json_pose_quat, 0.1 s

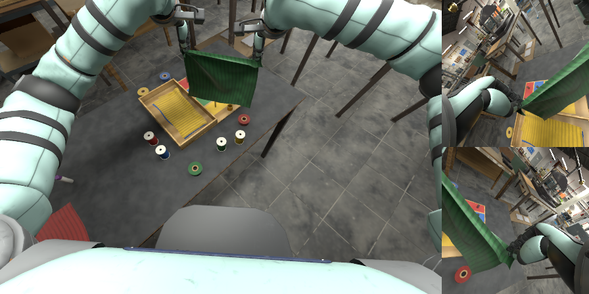R 582 -76 281, 0 0 -100, 100 1 0, 0, tips 12 39 102, 19 42 105, 2 44 104. L 579 125 302, 0 1 -100, -100 -1 0, 0, tips 11 -41 102, 19 -42 106, 2 -42 104. Base. Camera 144 2 582, 44 3 -90, 5 -100 -1
{"right": {"position": [0.582, -0.076, 0.281], "rotation": [0.001, 0.702, 0.712, -0.002], "gripper": 0.000, "thumb": [0.012, 0.039, 0.102], "index": [0.019, 0.042, 0.105], "middle": [0.002, 0.044, 0.104]}, "left": {"position": [0.579, 0.125, 0.302], "rotation": [0.002, -0.711, 0.703, 0.003], "gripper": 0.000, "thumb": [0.011, -0.041, 0.102], "index": [0.019, -0.042, 0.106], "middle": [0.002, -0.042, 0.104]}, "base": [0.000, 0.000, 0.000]}

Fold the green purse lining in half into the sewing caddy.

{"right": {"position": [0.581, -0.075, 0.282], "rotation": [0.002, 0.703, 0.711, -0.003], "thumb": [0.017, 0.066, 0.085], "index": [0.015, 0.017, 0.091], "middle": [0.004, 0.035, 0.099]}, "left": {"position": [0.578, 0.127, 0.302], "rotation": [0.001, -0.712, 0.702, 0.001], "thumb": [0.017, -0.066, 0.086], "index": [0.014, -0.018, 0.091], "middle": [0.004, -0.033, 0.099]}, "base": [-0.004, 0.005, 0.060]}
